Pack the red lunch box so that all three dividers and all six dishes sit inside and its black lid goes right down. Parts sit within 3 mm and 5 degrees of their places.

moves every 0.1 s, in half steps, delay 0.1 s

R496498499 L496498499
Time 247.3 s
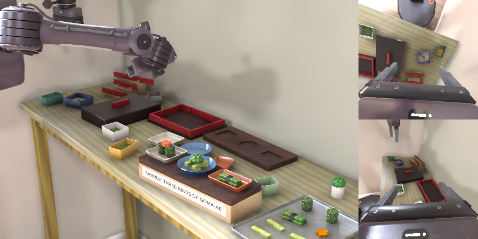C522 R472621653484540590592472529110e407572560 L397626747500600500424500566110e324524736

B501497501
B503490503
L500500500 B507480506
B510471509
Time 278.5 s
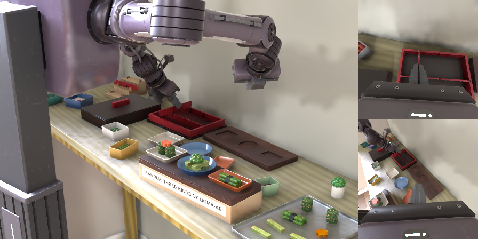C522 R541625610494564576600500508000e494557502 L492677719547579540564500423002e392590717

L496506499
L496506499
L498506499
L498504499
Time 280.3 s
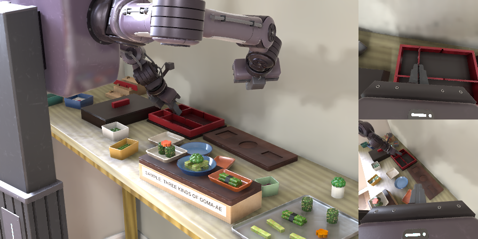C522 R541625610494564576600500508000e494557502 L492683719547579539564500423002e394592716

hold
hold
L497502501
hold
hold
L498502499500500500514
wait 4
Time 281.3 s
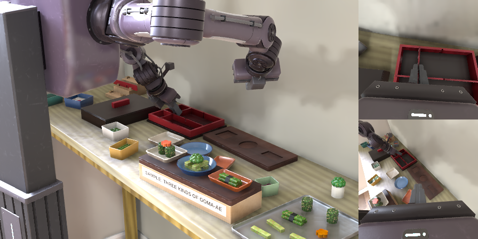C522 R541625610494564576600500508000e495557502 L492684719547579539564500423016e394593716

hold
L494494498
L492488498
L489478496500498500500
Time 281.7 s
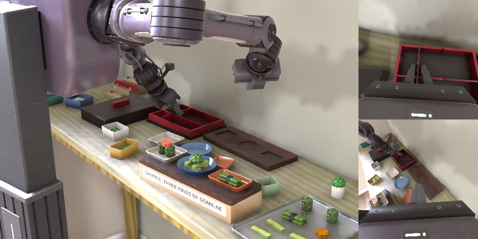C522 R541625610494564576600500508000e494557502 L492683719547579539564500423016e393592716

L485466495500496500500
L479462502501492498500
L473464513501486498500
L468472530501476498500e489492503
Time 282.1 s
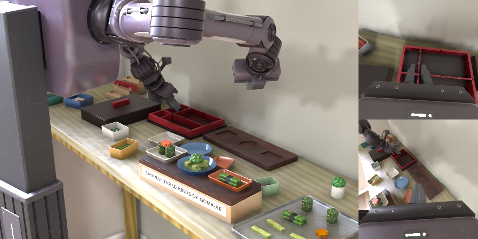C522 R541625610494564576600500508000e494557502 L488676719545579541568500426016e389590717

L467480544503470499500e497494501
L467488553503466499500
L466490554503464499500
L464490554503464499500
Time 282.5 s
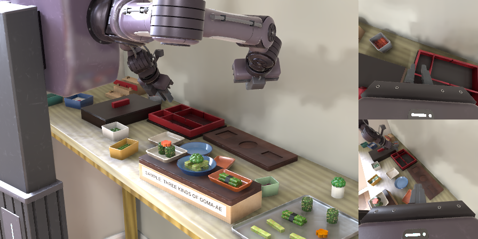C522 R541625610494564576600500508000e495557502 L482672729535578552583500444016e388590717

L464490554503464499500
L463490551503464499500
L465490552503464499500
L465490552502464501500
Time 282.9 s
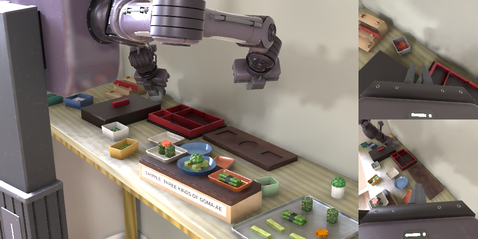C522 R541625610494564576600500508000e494557502 L474670741520577561595499469016e389593716

L463488551504466501500
L463488551504466499500
L463490551503464499500
L463490551502464501500
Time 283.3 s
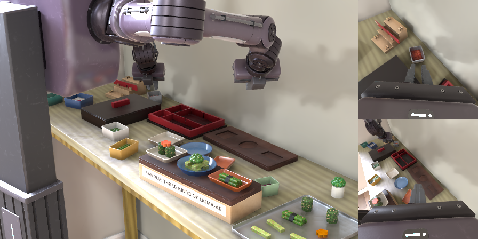C522 R541625610494564576600500508000e494557502 L467668753503575566600500495016e392594716

L464490549504464501500
L464488549504464501500
L464488549504466501500
L464488548504466501500
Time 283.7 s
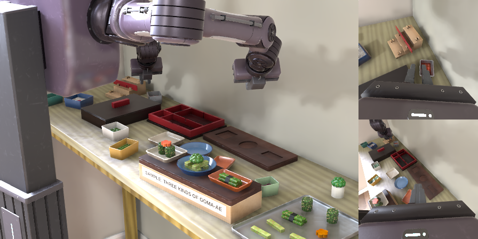C522 R541625610494564576600500508000e494557502 L459666764484574566597500523016e399595714

L462488547502464501500
L462488547502464501500
L462490547504464501500
L464490548504466501500
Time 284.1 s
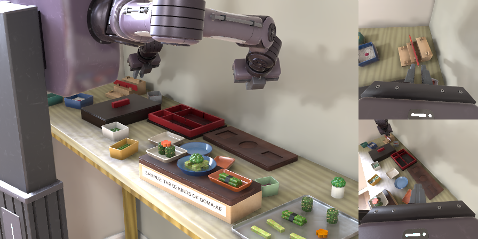C522 R541625610494564576600500508000e494556502 L452664775466572560587500549016e408593712

L463494545502468501500
L465502539502472501500
L468512534502480501500
L473516525502488501500
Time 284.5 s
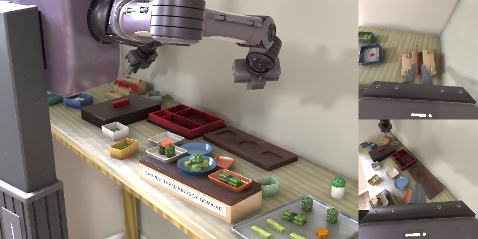C522 R541625610494564576600500508000e494556502 L445664784453571552574500567016e418591708

L481516515
L487512507
hold
L494500498
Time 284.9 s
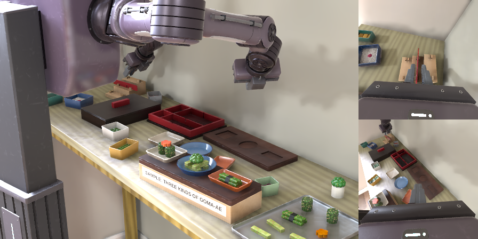C522 R541625610494564576600500508000e494556502 L442667788451571550572500570016e420592707

hold
hold
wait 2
L495498496
hold
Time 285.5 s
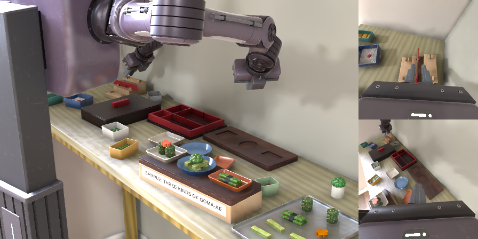C522 R541625610494564576600500508000e494556502 L442667788451571551572500570016e420592707

L495498496
hold
hold
L494504500500498500500
